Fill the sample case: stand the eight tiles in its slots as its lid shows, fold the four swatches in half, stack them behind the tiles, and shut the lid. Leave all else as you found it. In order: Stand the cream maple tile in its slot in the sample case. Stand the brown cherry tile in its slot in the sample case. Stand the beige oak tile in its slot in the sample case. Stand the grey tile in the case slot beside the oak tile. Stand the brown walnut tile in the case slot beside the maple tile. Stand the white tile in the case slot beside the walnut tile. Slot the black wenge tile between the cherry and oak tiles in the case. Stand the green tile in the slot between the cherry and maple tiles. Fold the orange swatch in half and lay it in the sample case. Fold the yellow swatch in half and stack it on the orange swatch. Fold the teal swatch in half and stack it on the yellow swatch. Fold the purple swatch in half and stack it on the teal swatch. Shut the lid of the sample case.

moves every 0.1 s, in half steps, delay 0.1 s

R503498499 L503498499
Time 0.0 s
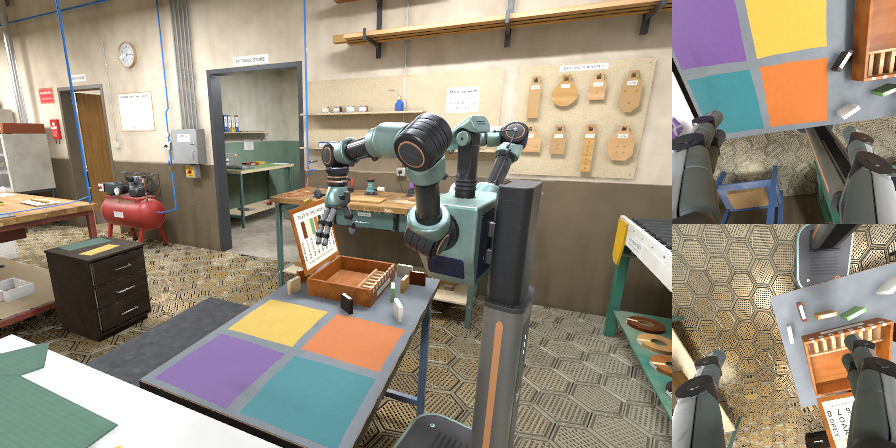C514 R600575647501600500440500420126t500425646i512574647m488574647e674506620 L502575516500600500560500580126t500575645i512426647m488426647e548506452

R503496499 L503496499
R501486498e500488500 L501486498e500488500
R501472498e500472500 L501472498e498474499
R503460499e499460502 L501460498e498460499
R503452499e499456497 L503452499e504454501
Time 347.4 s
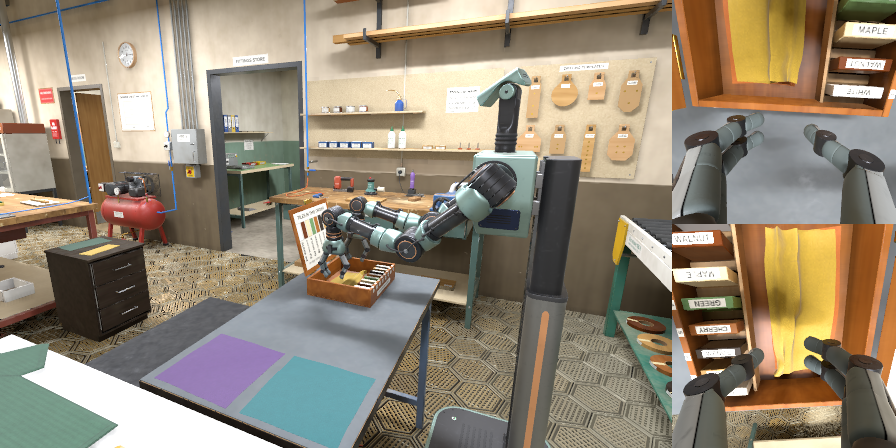C514 R521635633495600494409498542044t500469646i512530647m488530647e598591611 L498635584501600507591502458044t500531645i512470646m488470647e564590537

B484557501
L502496494 B483561501
B482565501
B481569501
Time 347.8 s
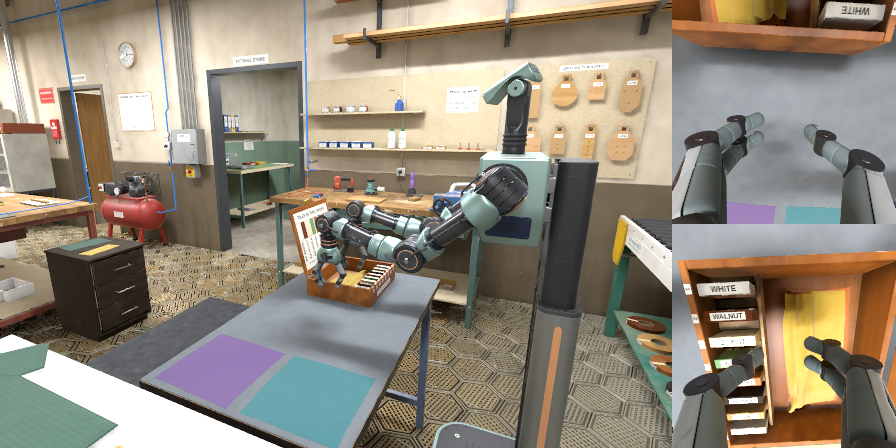C514 R516635607495600494409498542044t500469646i512530647m488530647e594591585 L494635558501600507591502458044t500531645i512470646m488470647e560590512

B480571501
B480572501
B479573501
B479574501
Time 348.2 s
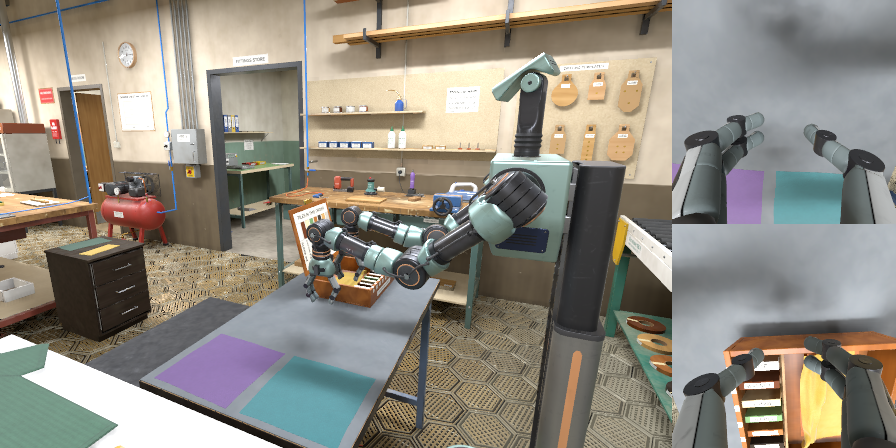C514 R511635576495600494409498542044t500469646i512530647m488530647e589591555 L488635527501600507591502458044t500531645i512470646m488470647e555590481

B479575501
B480574501
B480573501
B480572501
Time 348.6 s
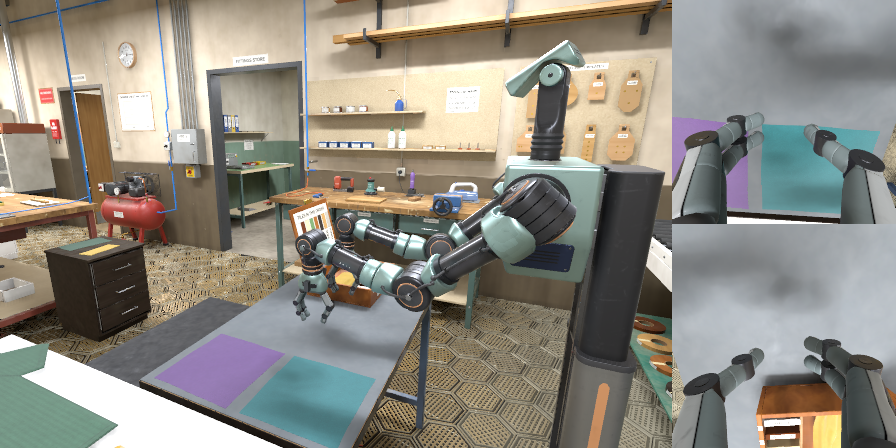C514 R506635544495600494409498541044t500469646i512530647m488530647e583591523 L483635495501600507591502458044t500531645i512470646m488470647e550590449

B481569501
B481567501
B483562501
B484559501
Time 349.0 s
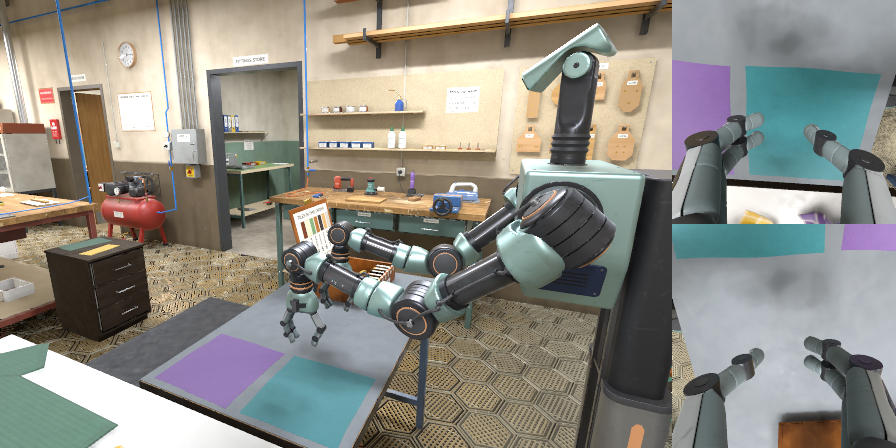C514 R501634515495600494409498541044t500469646i512530647m488530647e579591495 L479635466501600507591502459044t500531645i512470646m488470647e545590421

B484556501
B486550501
B487545501
B489539500
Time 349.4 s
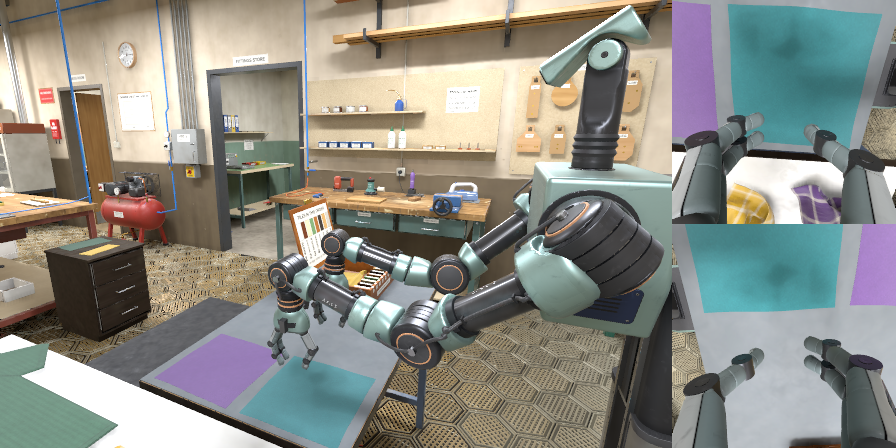C514 R497634492495600494409498541044t500469646i512530647m488530647e575591473 L475635443501600507591502459044t500531645i512470646m488470647e542590399

B490534500
B493528500
B494522500
B496515500
